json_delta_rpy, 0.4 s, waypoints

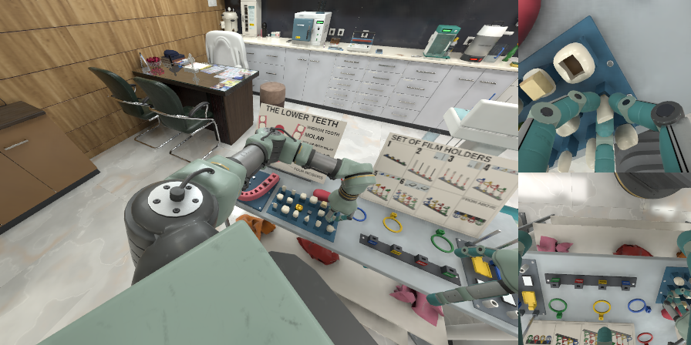R 436 -120 255, 0 0 -100, 0 100 0, 142, tips 0 -82 147, 71 41 147, -71 41 147. L 507 177 38, 0 0 -100, 45 -90 0, 10, tips 0 13 146, 12 -7 147, -11 -6 147. Base. Head 54 46. Camera 74 66 646, 40 57 -72, 81 -58 0

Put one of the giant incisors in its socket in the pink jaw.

{"right": {"position": {"x": -0.1, "y": -0.5, "z": 0.1}}, "left": {"position": {"x": -38.4, "y": 53.0, "z": 59.7}, "rotation": {"roll": -0.2, "pitch": 0.1, "yaw": -1.8}, "grip": 0.00, "thumb": {"thumb_x": 0.0, "thumb_y": -8.0, "thumb_z": -3.8}, "index": {"index_x": -10.9, "index_y": 6.3, "index_z": -6.0}, "middle": {"middle_x": 10.0, "middle_y": 5.9, "middle_z": -5.7}}, "base": {"forward": 0.1, "left": 0.0, "turn_left": 0.0}}
